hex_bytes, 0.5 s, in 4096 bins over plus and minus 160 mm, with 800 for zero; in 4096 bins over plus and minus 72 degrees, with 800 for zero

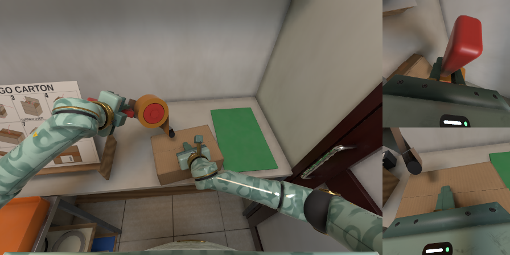R -22 569 378, -32 48 82, 93 0 36, 0. L -216 377 382, 5 64 77, 42 -71 57, 22. Base. Head 0 50. Camera 688, 0 77 64, 100 0 0

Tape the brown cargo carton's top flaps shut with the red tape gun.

800800800800800800FFF59BAA95EF7CD82CB69FFF800800800800800
